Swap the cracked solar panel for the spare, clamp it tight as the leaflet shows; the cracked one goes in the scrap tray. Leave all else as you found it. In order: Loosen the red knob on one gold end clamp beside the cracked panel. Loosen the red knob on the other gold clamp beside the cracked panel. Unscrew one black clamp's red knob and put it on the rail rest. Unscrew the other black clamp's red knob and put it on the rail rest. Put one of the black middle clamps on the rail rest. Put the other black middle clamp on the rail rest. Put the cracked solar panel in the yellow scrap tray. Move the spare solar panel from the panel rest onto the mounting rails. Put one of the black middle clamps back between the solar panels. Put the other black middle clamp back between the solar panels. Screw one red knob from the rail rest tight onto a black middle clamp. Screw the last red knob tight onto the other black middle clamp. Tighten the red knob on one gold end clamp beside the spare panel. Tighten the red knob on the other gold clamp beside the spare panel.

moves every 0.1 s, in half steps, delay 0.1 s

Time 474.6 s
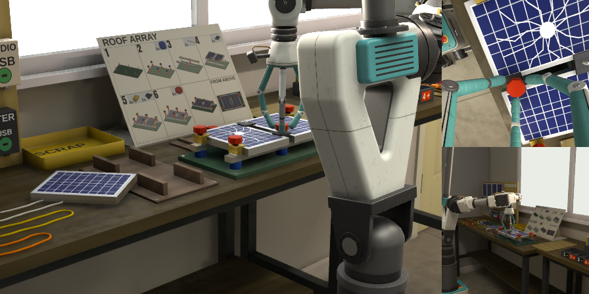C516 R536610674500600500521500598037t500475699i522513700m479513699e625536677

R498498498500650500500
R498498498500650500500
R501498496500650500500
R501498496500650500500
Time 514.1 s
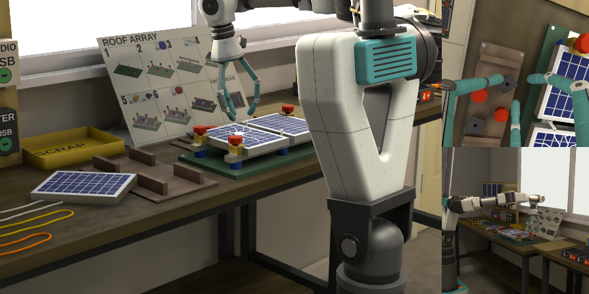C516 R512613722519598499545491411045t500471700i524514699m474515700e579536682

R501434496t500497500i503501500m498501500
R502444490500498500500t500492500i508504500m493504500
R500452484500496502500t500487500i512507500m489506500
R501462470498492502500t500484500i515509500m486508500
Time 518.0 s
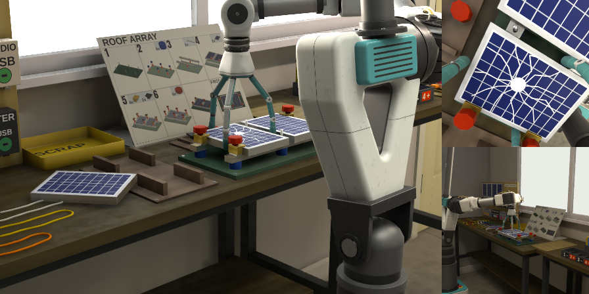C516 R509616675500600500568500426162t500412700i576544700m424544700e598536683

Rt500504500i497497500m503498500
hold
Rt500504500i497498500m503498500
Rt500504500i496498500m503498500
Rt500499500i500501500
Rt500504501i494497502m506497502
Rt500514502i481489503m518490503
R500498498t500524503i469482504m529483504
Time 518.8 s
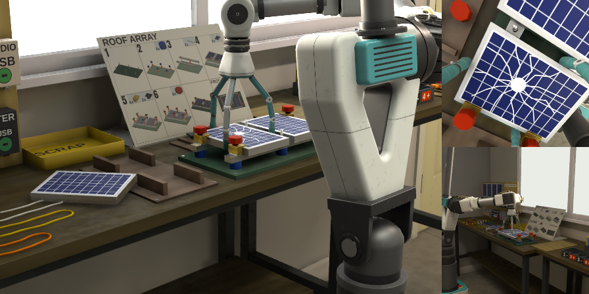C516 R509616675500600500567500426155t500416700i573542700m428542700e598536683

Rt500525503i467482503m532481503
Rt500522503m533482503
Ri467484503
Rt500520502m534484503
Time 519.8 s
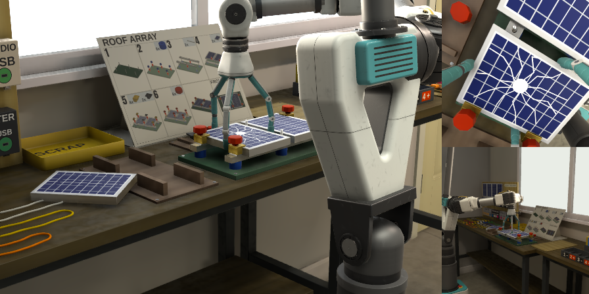C516 R509615675503600503567500426148t500423700i571540700m429540700e596535683

R497480495524500473500i466485503m535484503
R500478498524500473500
R506480503520500477500m536485503
R511478508515500484500
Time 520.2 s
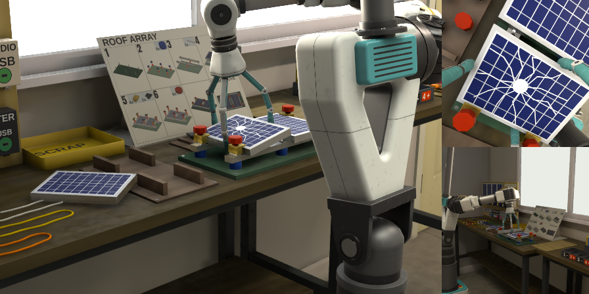C516 R510612676518597516567500426148t500423700i571541700m429540700e584528681

R513472510
R513462508502500498500i465485503m536486503
R511442506497500504500
R510426503495504507500
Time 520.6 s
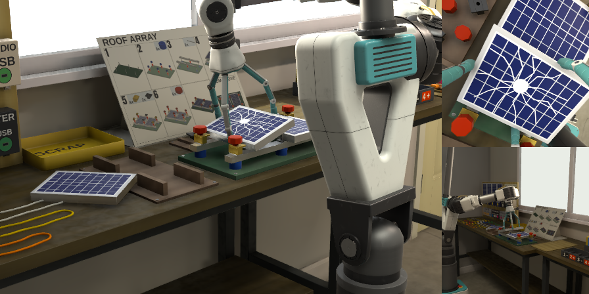C516 R512607678520596518567500426148t500423700i571541700m429541700e584526680

R508422503496522514500
R508430503497546518500t500518502i464485503m536487503
R506452503499570522500e543492498
R504472503501586522500e538498500
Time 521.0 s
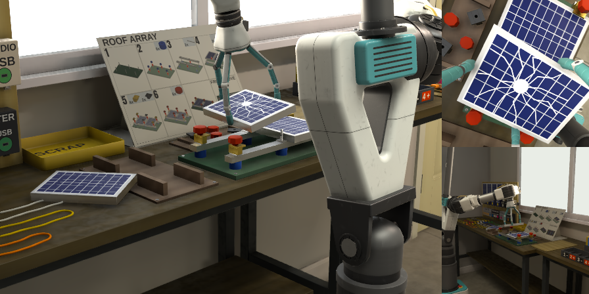C516 R513597679515598514556503417148t500424701i571542700m429542700e589523680

R502488498501590520500i464486503m535487503e528502500
R502494498502590516500e524506502
R501496496500586514500
R502498498500586514500
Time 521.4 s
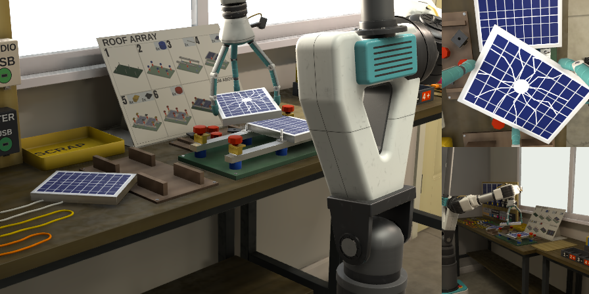C516 R513596678509599508503508400148t500424701i571543700m429542700e595523680

R502500500498586514500
R502500500498586514500e524506500
R502500498496584512500t499516502i464486503m536487503
R500500498496584512500
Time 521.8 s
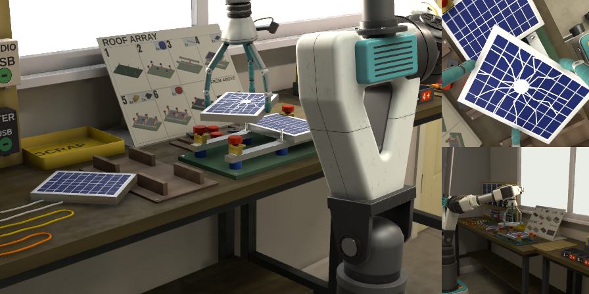C516 R513596679505600504461506408148t500424701i571543700m429542700e598524680

R500500498495576509500
R501500496495566507500
R503498496495546505500t499515502i464487503m536488503
R500498498
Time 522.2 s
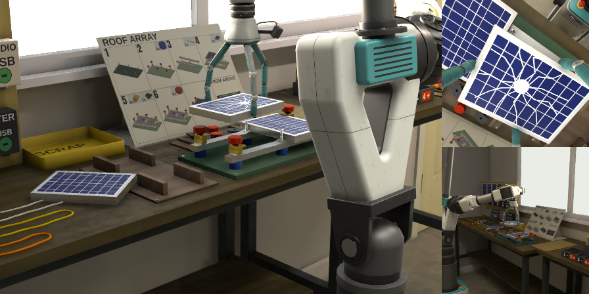C516 R513597679501600500427501431148t500425701i571543700m429543700e601525680

hold
hold
hold
Rt499514502i463488503
R501494496 B502506500
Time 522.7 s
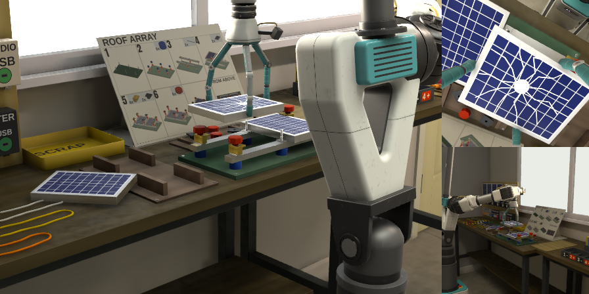C516 R513597679500600500422500437148t500425701i571543700m429543700e602525680

B505516500
Rt499513501 B508528500
B511539500
B514549500
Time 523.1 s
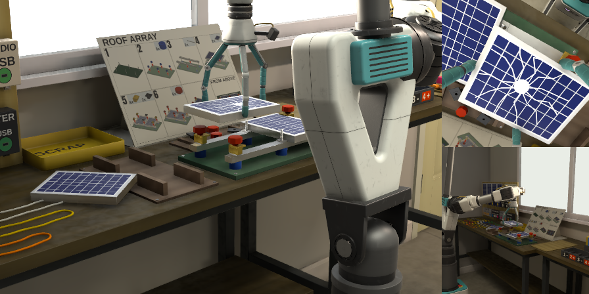C516 R507598676499600499423499437148t500425701i571543700m429543700e592525676

B517556499
Rt499512502m536489503 B519562499
B520565500
B520566500
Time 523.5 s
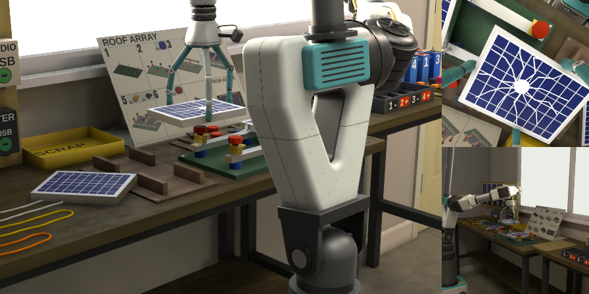C516 R487597666500600500423500437148t500425701i571544700m429543700e575525668

B519564500
B518562500
Rt499511501i462489502m537489502 B517557500
B515550500
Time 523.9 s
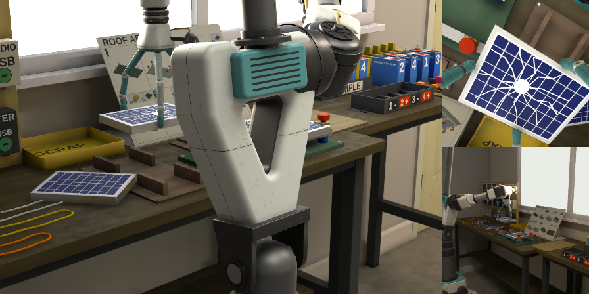C516 R462597654500600500423500437148t500425701i571543700m429543700e551525656

B513542500
B510532500
B506520500
B502508500
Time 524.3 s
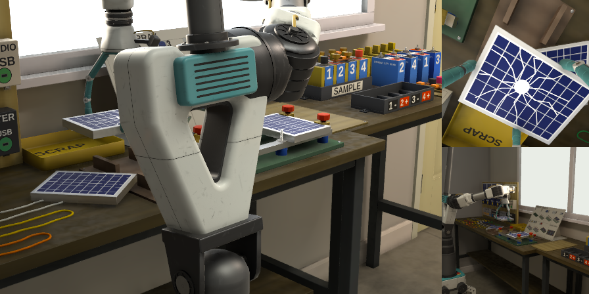C516 R443597646500600500423500437148t500425701i570544700m429544700e533526647

hold
Rt499510501m538490502
hold
hold
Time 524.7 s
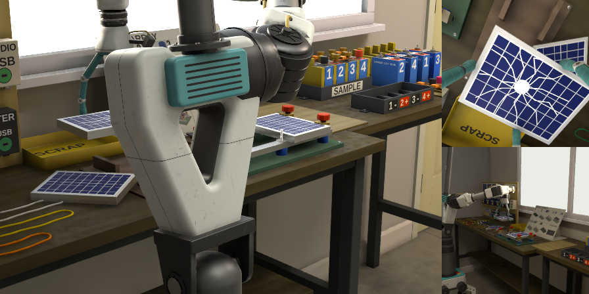C516 R444597646500600500423500437148t500425701i570544700m429544700e533526647

Rt499510501
Rt499510501
Rt499510502
Rt499509502
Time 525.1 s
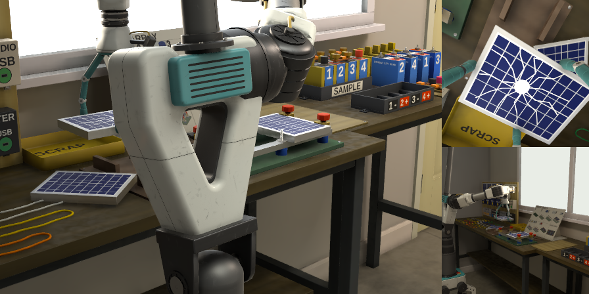C516 R443597646500600500422500437148t500425701i571544700m429544700e532525647

Rt499509501
Rt499510501
Rt499510501
Rt499510501
R498496498t499509501m538489503
R493498507t499509501
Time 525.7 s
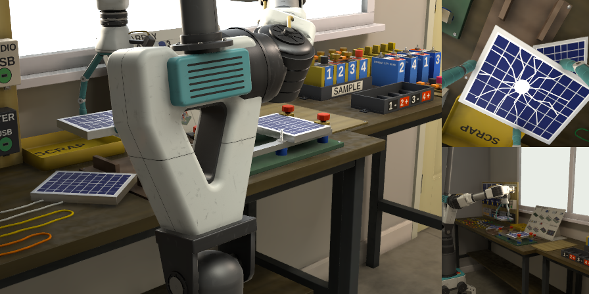C516 R443597645500600500423500437148t500425701i571544700m429544700e532525647

R483500518504500503500t499509501
R466504539505500505500t499509501i462488503
R448508559509500507500t499509501
R434510577511498508500t499509501
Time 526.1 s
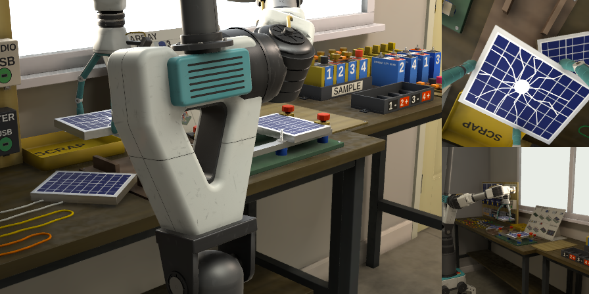C516 R439598651498600502423500437148t500425701i571544700m429544700e529526647

R426514586513498508500t499509501
R426516590513498508500t499509501
R426518586511500510500t499509501e437510502
R433522581509500507500t499509501e441516501
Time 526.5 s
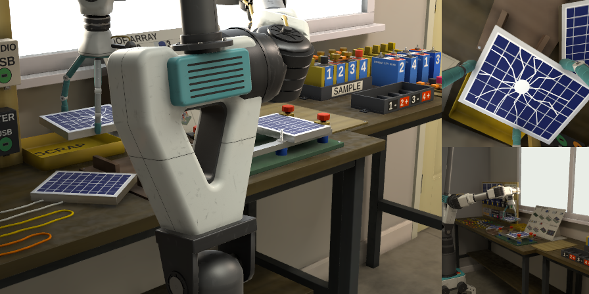C516 R428601664495600507423501436148t500425701i571544700m429544700e522527648

R438524573t499509501e441518499
R443530566506500503500t499509501
R446532563504500503500t499509501
R451534555t499509501
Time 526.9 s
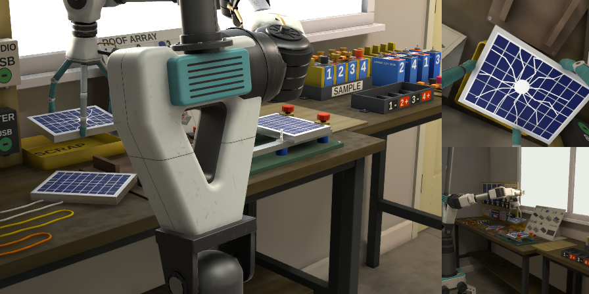C516 R418606677493599510423501436148t500425701i571544700m429544700e511529648

R458532548t499509501
R466534537t499509501
R473534530500500500500t499509501
R481536519498500498500t499509501
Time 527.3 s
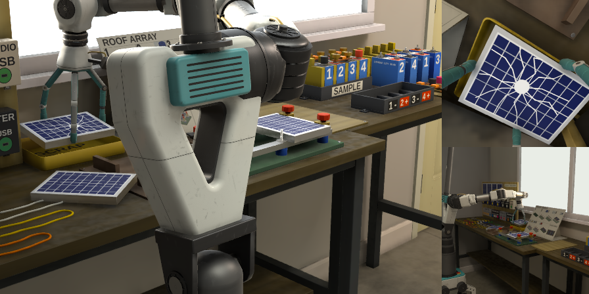C516 R411612685492599510423501436148t500425701i571544700m429544700e502534647

R488536514494500497500t499509501
R491536507493500495500t499509501
R493534505491500493500t499509501
R493532503491500493500t499509501
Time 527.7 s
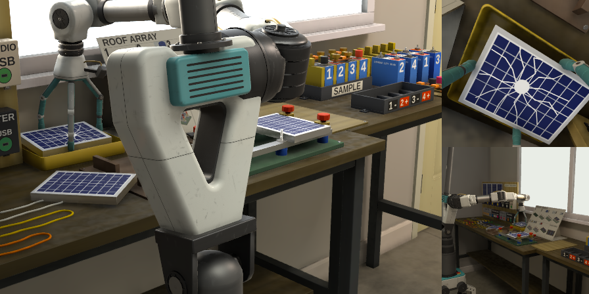C516 R409619688495600507423500436148t500425701i571544700m429544700e496539646

R496528501491500493500t498509501i462487503
R498522502493500493500t498509501
R498518500493500495500t498509501
R498510498t498509501
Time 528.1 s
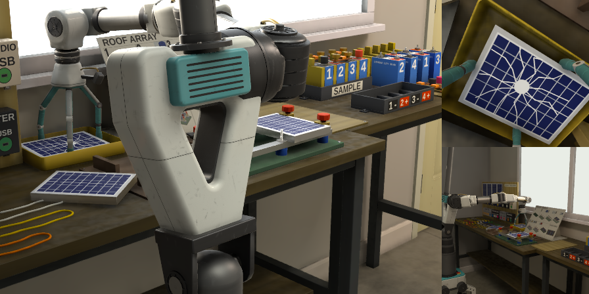C516 R408624689499600502423501436148t500425701i571544700m429544700e489543645

Rt498509501
Rt498509501
Rt498509501
Rt498509501
R501496496500500500500t498509501
Rt498509501
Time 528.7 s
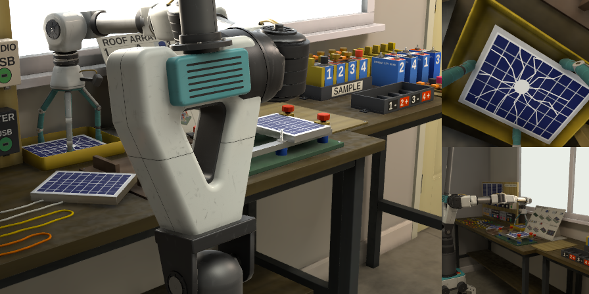C516 R408626689500600500423500436148t500425701i571544700m429544700e486545644

Rt498509501
Rt498509501
R503498496t499505501i481494503m519495503
Rt500499500i500499500m500500501
Ri501500500m499500500
Rt500498500i501501500m499501500
Rt500498500i501501500m499501500
Rt500497500i502501500m499501500
Ri502501500m499501500
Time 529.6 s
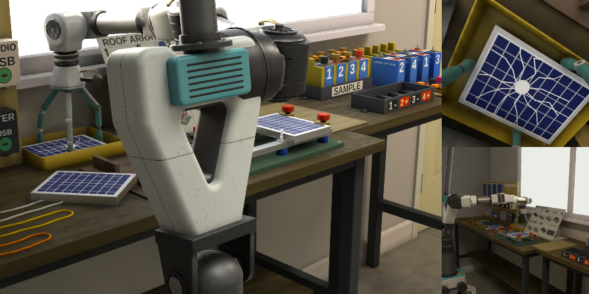C516 R408626688500600500423500436157t500421701i575546700m426546700e486545644

Rt500495500i501500500m499500500
R501492496502500500500t500494499i500499500m499499500
R501482494506500503500t500494499i499498500m500498500
R503468492509500505500i500498500
R505456491513500510500
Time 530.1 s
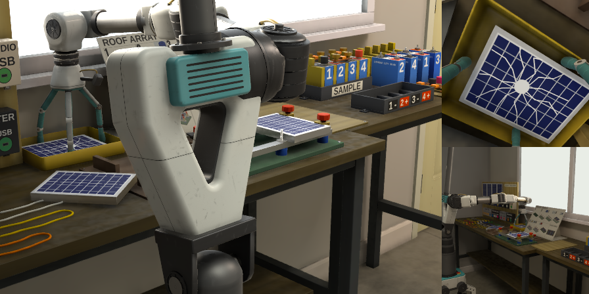C516 R408625688500600501423501436160t500414700i574544700m425544700e487544644

R510446487514500512500
R513440484514500512500
R520436473511500510500
R531434458
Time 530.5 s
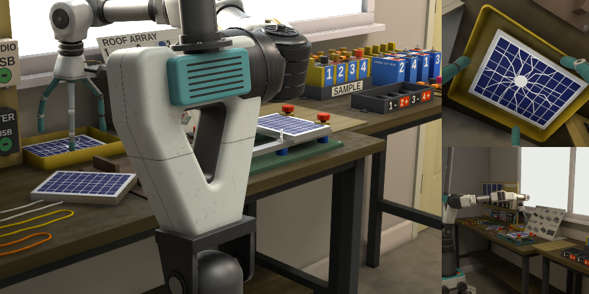C516 R409617687493599509423501436160t500414700i575543700m425544700e496539646

R546436440
R560438424
R572444412498500498500e585460503
R580452403496500497500
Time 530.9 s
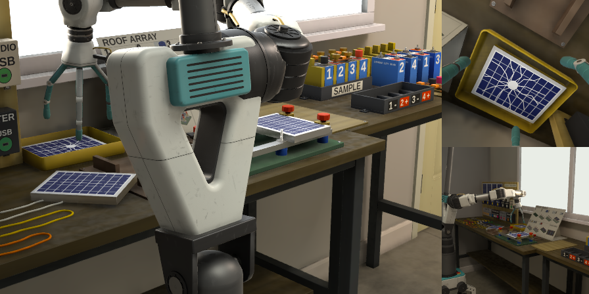C516 R417607678491599511423501436160t500414700i575543700m425544700e508532648

R579464395493492493500
R574480388491476491500
R558492383492446487500t500494500i505503500m495502500
R536504384494410485500
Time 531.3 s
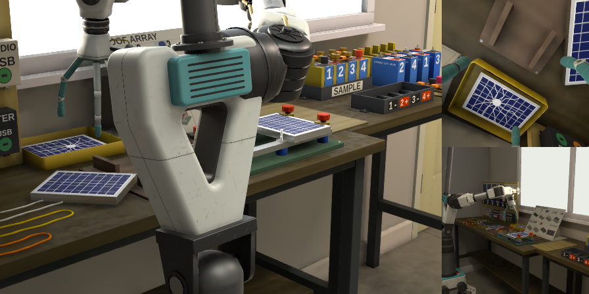C516 R429602662494599508428501431160t500413700i575544700m425544700e521527648

R513510391498382486500i504502500
R493516400498366488500e481512503
R484516408499362492500e473508502
R481516414499360492500e469508501
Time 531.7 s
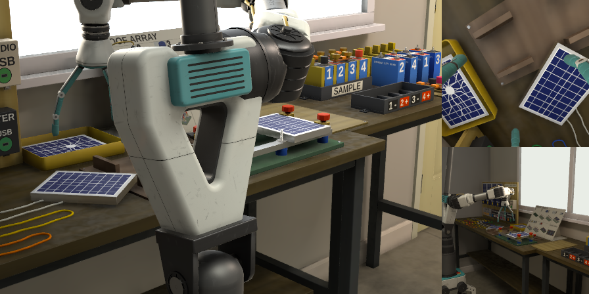C516 R431604643497600504492504400172t500408700i580546700m420546700e522528648

R479516416499360494500e465514503
R477518415499358494500e461516502
R476520417497360493500e457518502
R478518420497362495500e458516500
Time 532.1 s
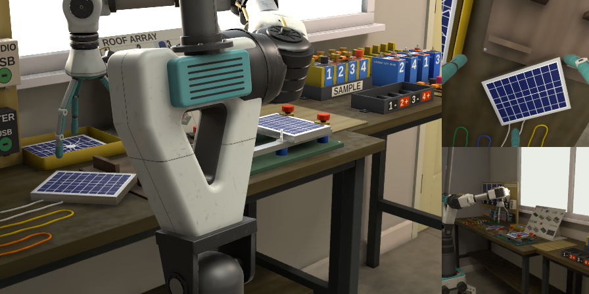C516 R428607631499600502558503418172t500408700i580546700m420546700e517529648

R481514428496378497500
R484512443498404500500
R490508462498436500500
R495502479500466500500
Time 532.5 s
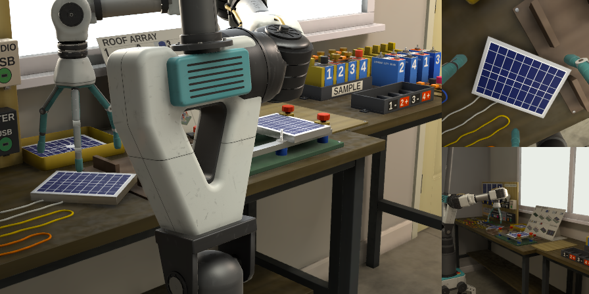C516 R425610620500600500597500474172t500408700i580546700m420546700e509532648

hold
hold
hold
hold
R498512498502500498500t500503501i497498501m503498501
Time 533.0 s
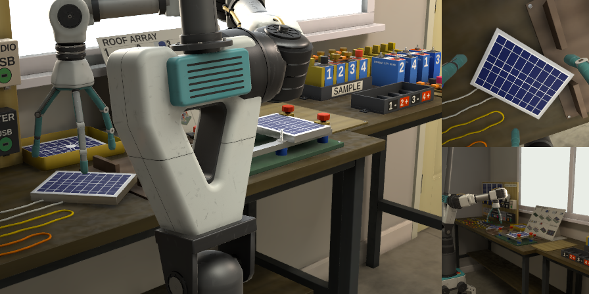C516 R425610619500600500598500480172t500408700i580546700m420546700e508532648

R498528498505500495500t500509502i488493503m511494503
R498554498t500503501i496498501m503498501
R498570498t500497499i503502499m497502499
R500570498
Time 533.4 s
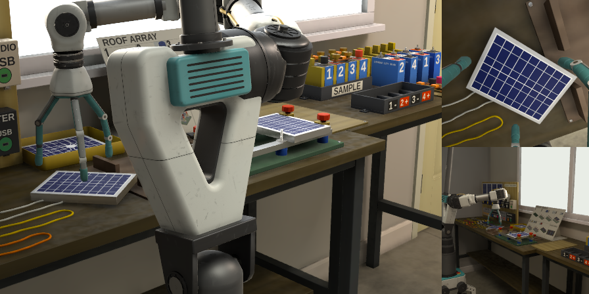C516 R425617619502600502598498480162t500411701i575543701m425544701e506534648

R501558496t500497499m496502498
R501540496
R499524496
hold
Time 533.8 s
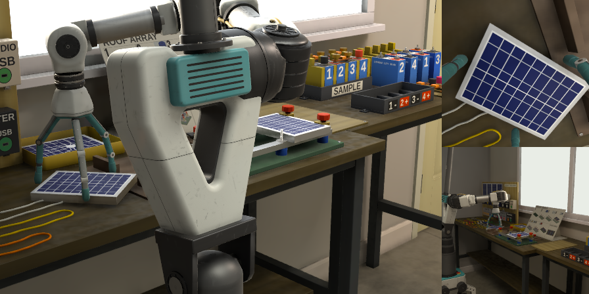C516 R425625619502600502598498480170t500409700i579546700m421545700e505538648

R500504498
hold
Rt500502500i498499500m503499500
Rt500504500i497498500m504497500
Rt500504500i497498500m504497500
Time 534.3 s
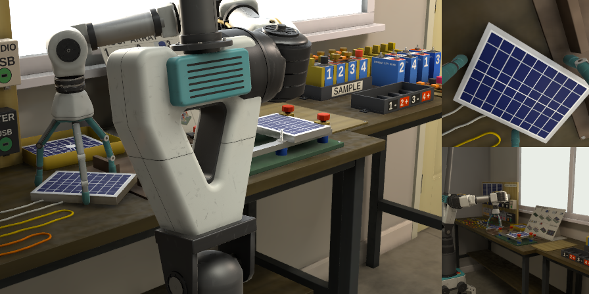C516 R425626619502600502598498480167t500410700i578545700m423545700e505539649

Rt500504500i497498500m504497500
Rt500504500i497498500m504498500
Rt500504500i497498500m505498500
Rt500499499i497498499m500501500
Rt500499500i497498500
Rt500506501i494497502m508495502
Rt500516503i482490504m522488503
Rt500525503i470483504m533481503
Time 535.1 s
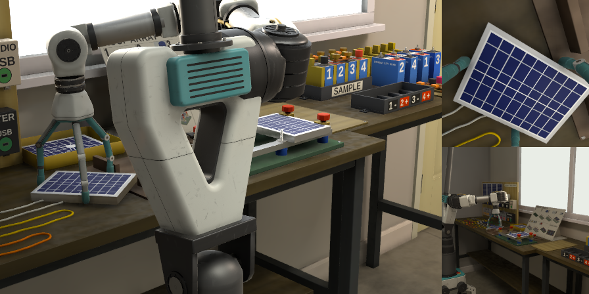C516 R425626619502600502598498480156t500415700i572541700m427542699e505539649

Rt500525503i468482503m534481503
Ri467482503
Ri466483503m534483503
hold
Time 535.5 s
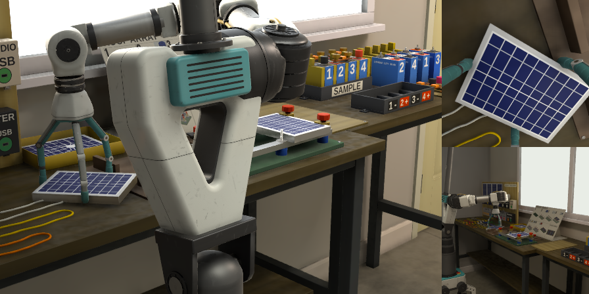C516 R425626619502600502598498480149t500420700i571540700m429540700e505539649

hold
R501484496
R501466496
R498440498e509470497
R498420498t500520503i466484503m535483503
R498408498
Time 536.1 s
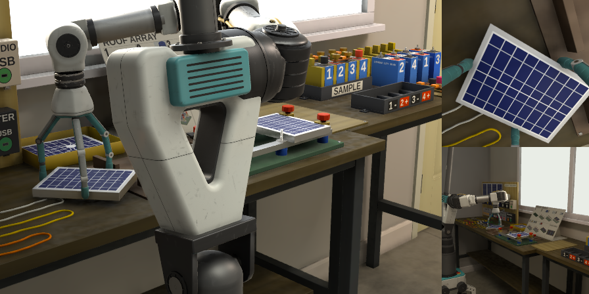C516 R425623619502600502598498480149t500421700i571540700m429540700e505537648

R499406496500502498500
R498410500505512497500
R496416501507524493500i465485502m536484502
R491426507516542488500
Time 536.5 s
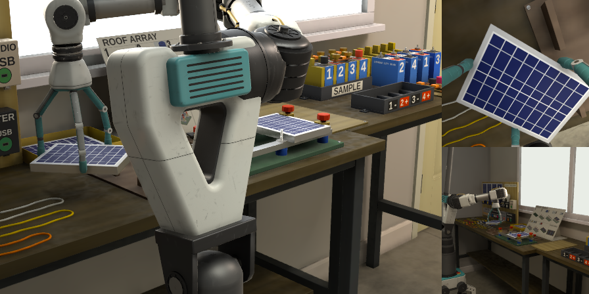C516 R425607619503600503597498477149t500421700i571540700m429541700e505528647

R486436512525556482500
R483446516532566479500e427440462
R481454515536568479500
R484464514535562485500
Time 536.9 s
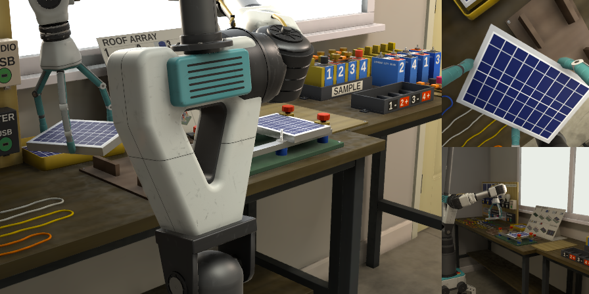C516 R423597622515598513585494448149t500421701i571541700m429541700e495519641

R488472510530550490500t501519502i465485503m536485503
R493482507519532495500
R497488504510516498500
Rt501518502i465485503m537485503
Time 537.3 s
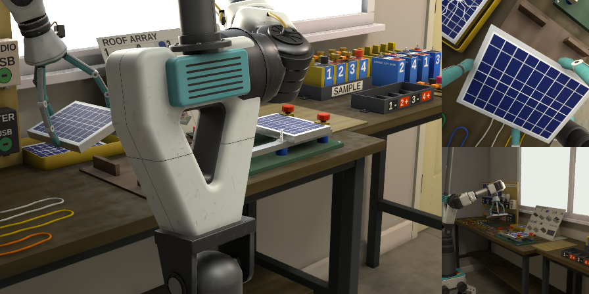C516 R422593625525594522568499427149t500422700i571541700m429542700e488515637

hold
R501496496
Rt501518502i465486503m538486503
B500498500
B498492500
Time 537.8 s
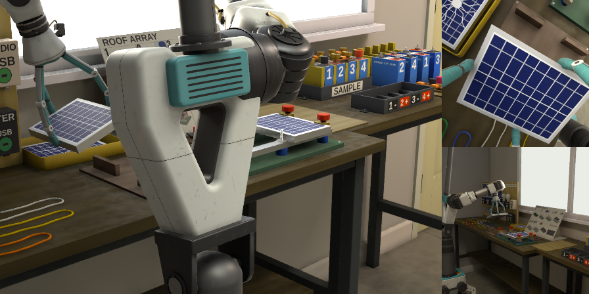C516 R422593625525594523567500426149t500422700i571542700m429542700e488515637

B496482500
B493471500
B492461500
Rt501517502i465486503 B490453500
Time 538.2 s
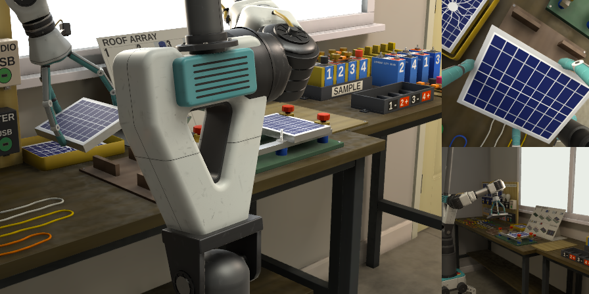C516 R429593628526594524567500426149t500423700i571542700m429543700e498515643

B488446500
Rt501516502m538486503 B487440500
B486436499
B485432499
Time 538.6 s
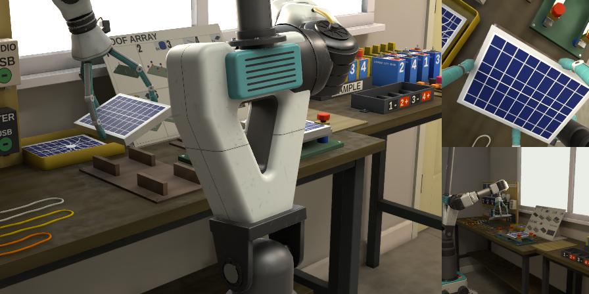C516 R447593639525594523567500426149t500423700i571542700m429543700e513515652

B484430500
B484429500
B484430500
Rt501515502i465487503m539487503 B485432499
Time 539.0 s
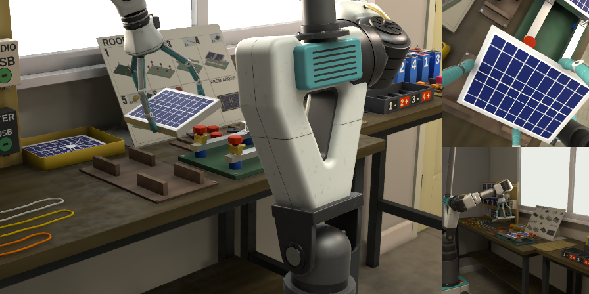C516 R473593654525594523567500426149t500423700i571542700m429543700e538515666

B486435499
B487440500
B488446500
B490454500
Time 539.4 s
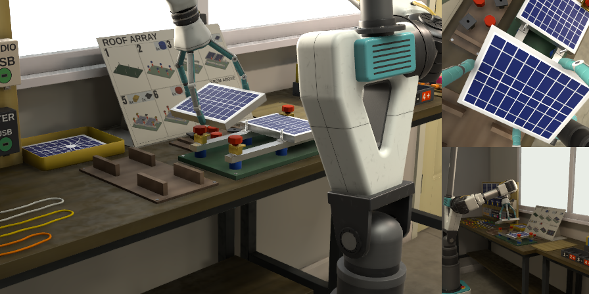C516 R497593668525594523567500426149t500423701i571543700m429543700e562515679

Rt501514502i465488503 B492462499
B494471500
Rt501514502 B496481500
Rt501514502 B498491500
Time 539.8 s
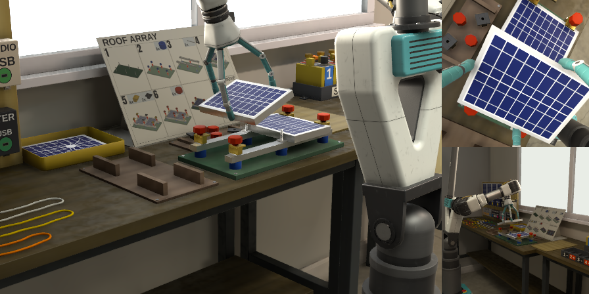C516 R513593677525594523567500426149t500423701i571543700m429544700e577515688

Rt501513502
Rt501513502i464488503
Rt501513502
Rt501513502m540487503
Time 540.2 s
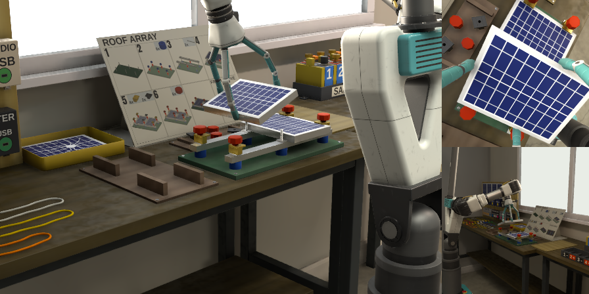C516 R513593676526594523567500426149t500423701i571543700m429543700e578515688

Rt501513502i465489503
Rt501513502
Rt501512501m540487502
Rt502512501
